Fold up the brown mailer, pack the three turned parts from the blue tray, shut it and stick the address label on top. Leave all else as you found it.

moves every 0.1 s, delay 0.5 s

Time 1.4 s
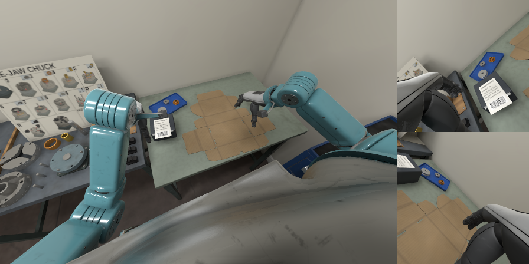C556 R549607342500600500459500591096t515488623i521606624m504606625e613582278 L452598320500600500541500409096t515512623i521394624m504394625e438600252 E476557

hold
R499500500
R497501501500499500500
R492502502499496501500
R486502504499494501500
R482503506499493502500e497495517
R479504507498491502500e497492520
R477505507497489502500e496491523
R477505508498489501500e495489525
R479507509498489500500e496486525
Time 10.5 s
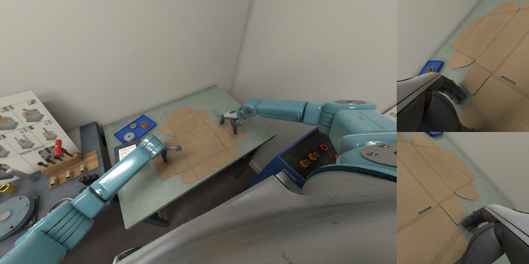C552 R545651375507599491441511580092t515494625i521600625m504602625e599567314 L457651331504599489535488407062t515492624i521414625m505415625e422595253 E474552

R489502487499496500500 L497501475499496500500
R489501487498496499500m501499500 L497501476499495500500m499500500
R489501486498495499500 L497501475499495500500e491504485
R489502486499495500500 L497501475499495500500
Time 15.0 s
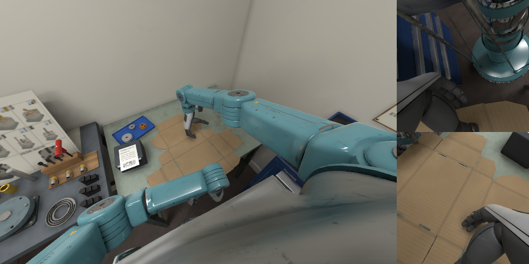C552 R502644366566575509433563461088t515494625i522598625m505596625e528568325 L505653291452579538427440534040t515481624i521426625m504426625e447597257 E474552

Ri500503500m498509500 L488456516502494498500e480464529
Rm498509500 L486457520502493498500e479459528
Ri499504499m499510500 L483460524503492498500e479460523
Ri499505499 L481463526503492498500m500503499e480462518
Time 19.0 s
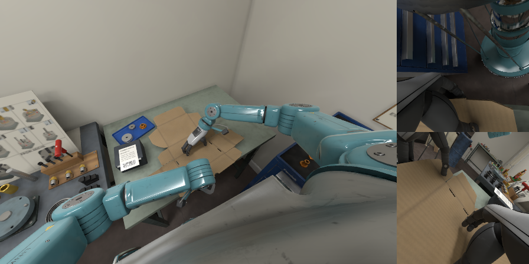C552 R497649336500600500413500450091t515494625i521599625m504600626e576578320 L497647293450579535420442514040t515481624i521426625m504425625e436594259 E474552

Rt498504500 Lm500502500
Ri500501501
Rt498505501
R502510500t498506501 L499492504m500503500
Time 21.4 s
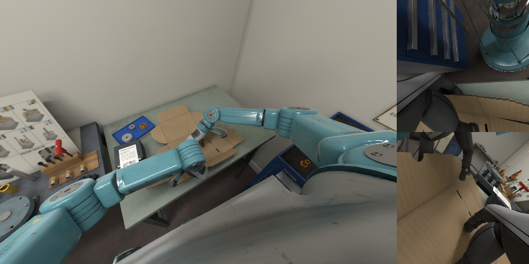C552 R495649337499600502412499452091t512494624i516602625m504597625e575579321 L493638302450579535420442515039t515481624i521426625m504428625e434588264 E474552

R512507501t502509496i502482497 L497496498496489485500t500499500i500501500m500500499
R512507502t500497499i501489497m500498499 L497499498496489485500t500505500i500495500m500494499
R512505501t499489502i501494499m500496501 L497500497496489485500t501500500i500501500m501499499
R510504500t499478503i501505500m500499501 L497501498496488485500t500506500i500495500m501492500
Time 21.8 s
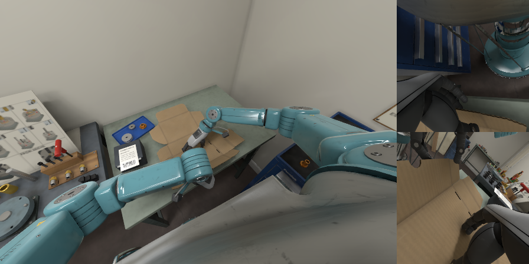C552 R497648337498600501413499451049t513524626i518587627m504587625e577578320 L496632294454583532415448511040t515482624i521424625m503431625e430588263 E474552

R510503501t499484503i501504501m500497501 L498501498496488485500t500501500i500499500m501498500
R510504501t499485501i502507500m500501500 L499501497497489485500t500506500i500494500m500492500
R510503500t500496500i502502500m500498500 L499502497497489485500t500501500i500499500m500497500
R510504500t500494500i503506500m500503500 L498503497496489485500t500506500i500494500m499491500
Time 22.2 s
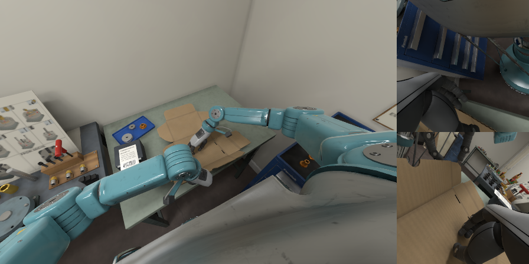C552 R500648337498600500413498451024t516537621i519572625m504580624e580577320 L495630292469593521405468500047t515485624i521421625m503424624e423591257 E474552

R509503500t500499500i502501500m500501500 L498503498496489485500t500501500i500499500m499496500
R509503500m500501500 L498503498497489485500t500506500i500494500m499492500
R509503500t500502500i502500500m500499500 L498503498497489486500t500510500i500491500m499488500
R510503500t500503500i501495500m500496500 L498502498498492490500t500509500i500491500m499489500
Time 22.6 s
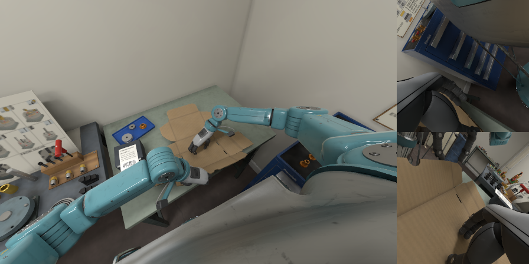C552 R504648337499600500413499450046t515518624i520579625m504578625e582577319 L495631291486598512402488485056t515489625i521418626m504417625e417596248 E474552

R510503500 L499501500499496495500m498492500
R508507500i500495500
R505511500i500495500 Lm498500500
R504514499 Lm498502500
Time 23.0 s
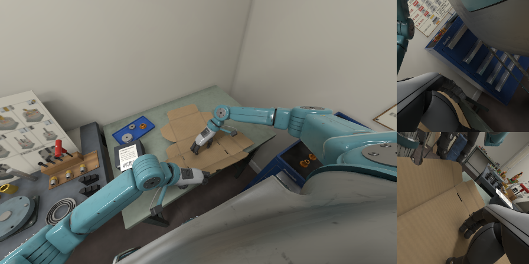C552 R506648338499600500413499451050t515516624i521583625m504579625e584576319 L496632289507600506405508470067t515493625i521413626m505408625e413601238 E474552

R501512500t500499500i500500501 Lm500505501
R500507500t500505500i500499500m500498500 Lm501506501
Rt500510499i500496500m500497500
R501506500t500513498i500494499m500496499
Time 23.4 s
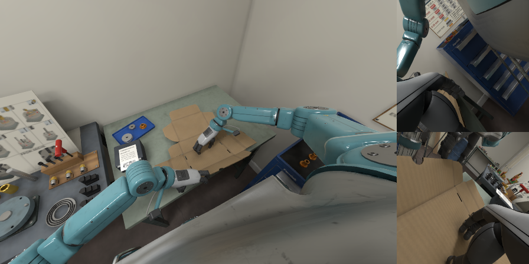C552 R509649338498600500413499451045t515518624i521581625m504575625e585576318 L495632289513599505407514465083t515500625i521406626m504399625e412601235 E474552

Rt500511498m500498499
Rt500503500i500495500
Rt500496501i500498500m500502500 L497501503499495500500
Rt500494502 L487503514497482501500t500493501i500504501m500502500
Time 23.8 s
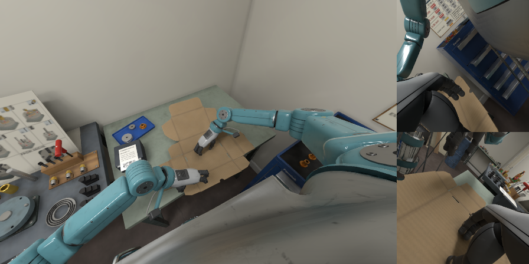C552 R509652338500600500413500450043t515518624i521577625m504574625e584577318 L495632289513599505407514465081t515501625i521406626m504404626e412601236 E474552

Rt500493501m500502501 L477505523495470503500t500497500i500502500m500503500
Ri500500501 L473506527494464503500t500494500i500504500
L472505529494463503500t500503499i500497499m500500499
Rt500493501m500501500 L472505529494462503500t500500499i500502500m500503500
